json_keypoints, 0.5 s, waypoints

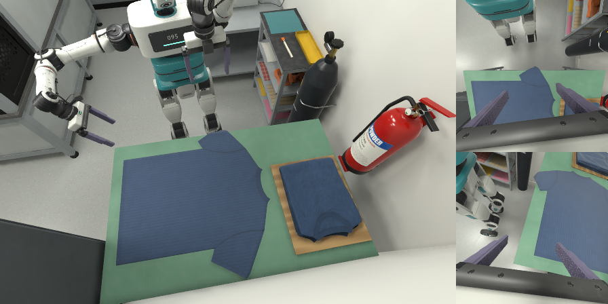R 423 -387 991, 11 49 -87, 99 -4 10, 128. L 463 92 1228, 0 0 -100, 0 100 0, 128. Base. Camera 1113 -24 1823, -45 12 -88, 30 95 -2
{"right": {"points": [410.3, -445.6, 1094.9, 349.5, -384.0, 983.6, 496.6, -390.0, 998.3]}, "left": {"points": [462.5, 91.9, 1347.6, 462.6, 165.9, 1227.6, 462.8, 17.9, 1227.6]}, "base": [0.0, 0.0, 0.000]}

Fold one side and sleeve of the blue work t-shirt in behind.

{"right": {"points": [457.0, -387.2, 1052.6, 382.5, -346.6, 940.1, 530.2, -355.6, 936.3]}, "left": {"points": [463.1, 92.1, 1347.7, 463.1, 166.0, 1227.6, 463.3, 18.0, 1227.8]}}
